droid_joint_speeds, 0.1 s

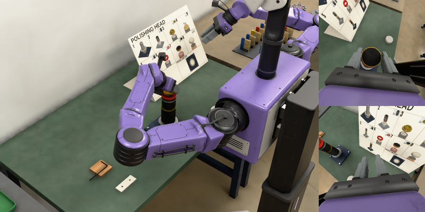R joints 86 96 113 133 85 68 -20, 450 -261 258, 54 46 -71, 64 -77 0, 25. L joints 108 68 80 133 101 55 -37, 391 66 214, 11 -71 -70, -99 -15 0, 55. Torso joints 717. Base. Camera -400 1154 1215, 47 -61 -63, -79 -62 1

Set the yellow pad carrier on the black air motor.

[0.00, 0.01, 0.00, 0.01, 0.00, 0.00, 0.00, 0.73, 0.00, 0.01, 0.00, 0.01, 0.00, 0.00, 0.00, 0.46, 0.001, 0.000, 0.000, 0.00]
